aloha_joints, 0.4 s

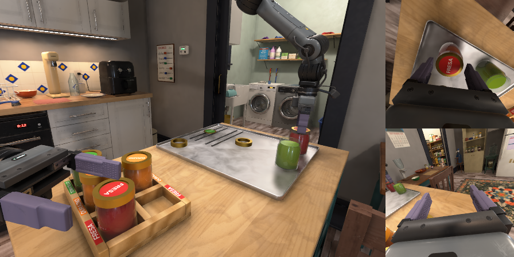R joints 23 29 -70 58 18 34 -135, 544 -106 172, 66 74 -10, 75 -66 0, 94. L joints 51 55 -97 39 -47 14 -65, 401 631 112, 0 0 -100, 56 -83 0, 76. Torso joints 725. Base. Camera 809 -109 330, -81 50 -30, 52 86 1
[0.898, 0.953, -1.702, 0.676, -0.821, 0.249, -1.128, 0.81, 0.407, 0.506, -1.229, 1.012, 0.316, 0.589, -2.354, 1.00, 0.725, 0.000, 0.000, 0.000]

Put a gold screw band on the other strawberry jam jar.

[0.841, 1.127, -1.598, 1.005, -0.821, 0.092, -0.899, 0.94, 0.406, 0.508, -1.229, 1.014, 0.316, 0.589, -2.354, 1.00, 0.725, 0.000, 0.000, 0.000]
